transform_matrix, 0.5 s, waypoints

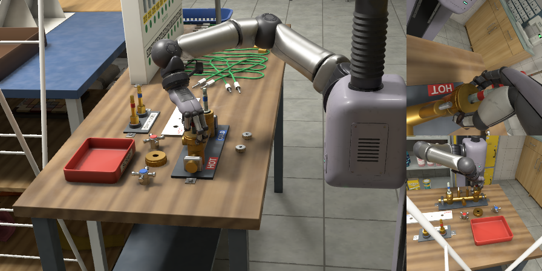R 426 -72 884, 0 0 -100, -60 80 0, 47, tips 13 10 104, 20 69 105, 5 69 105, -8 36 47. Base. Camera 169 1147 1495, 17 -88 -44, -99 -16 -6
matrix: -0.797 -0.604 -0.002 0.426 -0.604 0.797 0.001 -0.072 0.001 0.002 -1.000 0.884; gripper: 0.047; thumb: 0.013 0.010 0.104; index: 0.020 0.069 0.105; middle: 0.005 0.069 0.105; ring: -0.008 0.036 0.047
base: 0.000 0.000 0.000

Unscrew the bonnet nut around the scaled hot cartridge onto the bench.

matrix: -0.211 -0.977 -0.004 0.426 -0.978 0.211 0.002 -0.072 -0.001 0.004 -1.000 0.889; gripper: 0.032; thumb: 0.014 0.028 0.102; index: 0.019 0.059 0.104; middle: 0.005 0.060 0.103
